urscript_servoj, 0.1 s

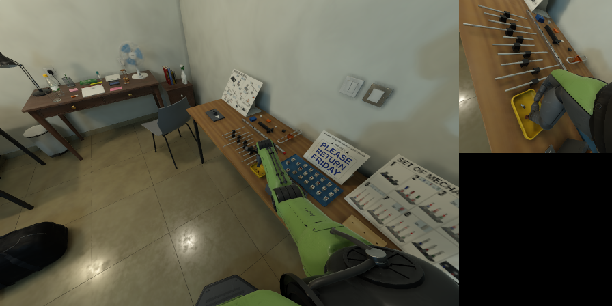R joints 39 17 49 -66 30, 636 -359 45, -14 11 -98, 78 -61 -18, 0, tips 18 36 107, 19 54 108, 6 44 67, -10 41 60. Torso joints 760. Base. Head -17 45. Camera 128 -24 737, 67 -20 -71, -29 -96 0
servoj([0.6754, 0.2947, 0.8622, -1.1451, 0.5229])
rq_move(255)
set_thumb([0.018, 0.036, 0.107])
set_index([0.019, 0.054, 0.108])
set_middle([0.006, 0.044, 0.067])
set_ring([-0.010, 0.041, 0.060])
set_torso([0.760])
set_base([0.000, 0.000, 0.0000])
set_head([-0.2933, 0.7910])

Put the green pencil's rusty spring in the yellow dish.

servoj([0.6811, 0.2907, 0.7917, -1.0761, 0.5070])
set_thumb([0.018, 0.038, 0.106])
set_index([0.019, 0.052, 0.106])
set_base([0.000, 0.000, -0.0001])
